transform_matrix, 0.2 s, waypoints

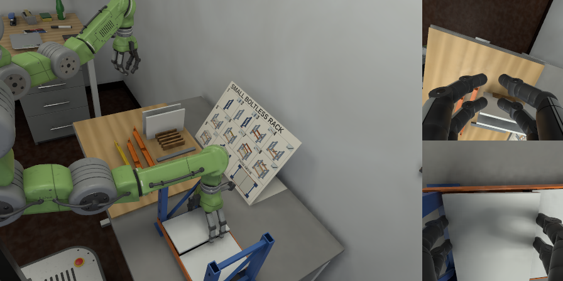R 525 -262 74, -2 -10 -99, 1 -99 10, 113, tips 19 -65 148, 18 64 148, -18 64 147, -18 -65 147. L 521 418 250, 0 -1 -100, 96 28 0, 14, tips 18 15 147, 18 -15 147, -18 -15 147, -18 15 146. Base. Camera 176 -666 872, 46 60 -65, 85 -51 13
right matrix: 1.000 0.009 -0.024 0.525 0.006 -0.995 -0.102 -0.262 -0.025 0.102 -0.994 0.074; gripper: 0.113; thumb: 0.019 -0.065 0.148; index: 0.018 0.064 0.148; middle: -0.018 0.064 0.147; ring: -0.018 -0.065 0.147
left matrix: -0.283 0.959 0.002 0.521 0.959 0.283 -0.005 0.418 -0.005 0.000 -1.000 0.250; gripper: 0.014; thumb: 0.018 0.015 0.147; index: 0.018 -0.015 0.147; middle: -0.018 -0.015 0.147; ring: -0.018 0.015 0.146
base: 0.000 0.000 0.000

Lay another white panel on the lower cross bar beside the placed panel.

right matrix: 1.000 0.008 -0.023 0.527 0.006 -0.995 -0.102 -0.260 -0.024 0.102 -0.995 0.071; gripper: 0.098; thumb: 0.019 -0.044 0.151; index: 0.018 0.030 0.149; middle: -0.018 0.029 0.149; ring: -0.018 -0.028 0.149
left gripper: 0.013; ring: -0.018 0.015 0.147
